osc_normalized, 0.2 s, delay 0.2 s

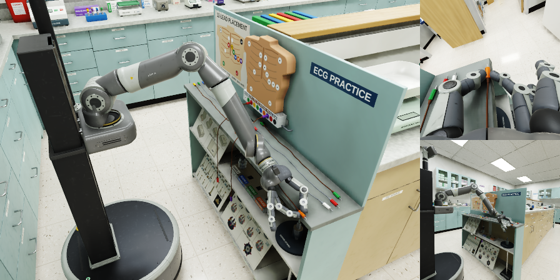R 570 -604 781, 11 -89 -45, -90 10 -42, 5, tips 0 -19 175, 30 102 174, 0 8 177, -30 101 174. Base. Camera 4 -1159 1580, 33 76 -56, 91 -42 -2

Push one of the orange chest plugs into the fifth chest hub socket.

[0.019, 0.024, 0.093, -0.004, 0.006, 0.007, 1.00, 0.000, 0.000, 0.000, 0.000, -0.021, 0.010, 0.000, 0.000, 0.000, 0.000, -0.010, 0.002, 0.000, 0.000, 0.000]
